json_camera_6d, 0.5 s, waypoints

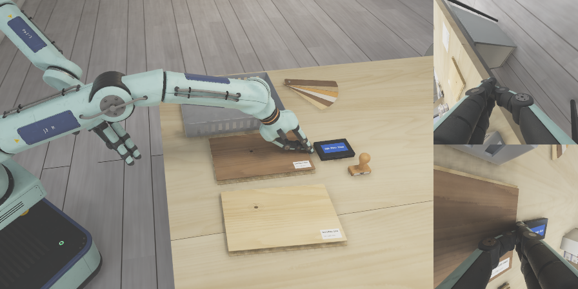R 258 12 1076, 58 51 63, 80 -51 -32, 0, tips 0 22 172, 15 29 192, -15 28 192. L -277 29 1018, 53 79 29, -65 16 75, 0, tips 0 -23 171, 15 -29 192, -15 -28 191. Camera 777, 1 -71 -70
{"right": {"position": [0.258, 0.012, 1.076], "rotation": [-0.159, -0.694, 0.703, 0.798, -0.510, -0.323], "gripper": 0.000, "thumb": [0.000, 0.022, 0.172], "index": [0.015, 0.029, 0.192], "middle": [-0.015, 0.028, 0.192]}, "left": {"position": [-0.277, 0.029, 1.018], "rotation": [-0.545, 0.586, -0.600, -0.647, 0.161, 0.745], "gripper": 0.000, "thumb": [0.000, -0.023, 0.171], "index": [0.015, -0.029, 0.192], "middle": [-0.015, -0.028, 0.191]}}

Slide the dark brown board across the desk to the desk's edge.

{"right": {"position": [0.181, 0.024, 1.067], "rotation": [-0.158, -0.690, 0.706, 0.864, -0.442, -0.239], "gripper": 0.000, "thumb": [0.000, 0.042, 0.154], "index": [0.015, 0.021, 0.191], "middle": [-0.015, 0.024, 0.192]}, "left": {"position": [-0.276, 0.035, 1.025], "rotation": [-0.545, 0.586, -0.600, -0.647, 0.161, 0.745], "gripper": 0.000, "thumb": [0.000, -0.040, 0.158], "index": [0.015, -0.017, 0.189], "middle": [-0.015, -0.020, 0.190]}}
